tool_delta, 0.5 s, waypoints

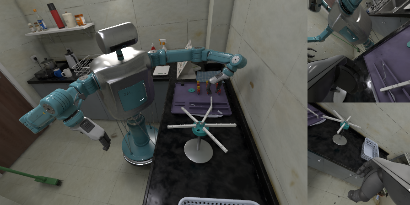R -287 454 349, -21 97 15, 86 26 -44, 52, tips 15 14 124, 21 80 125, 4 80 125. L 310 574 760, -1 100 0, 100 1 4, 20, tips 15 -29 125, 23 -64 126, 7 -65 125. Base. Camera 766, -9 62 78, 99 14 0

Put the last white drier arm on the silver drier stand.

R500500500500500500501t500500500i500500500m500500500 L514511612499501537501t500500500m500500500 B500500500
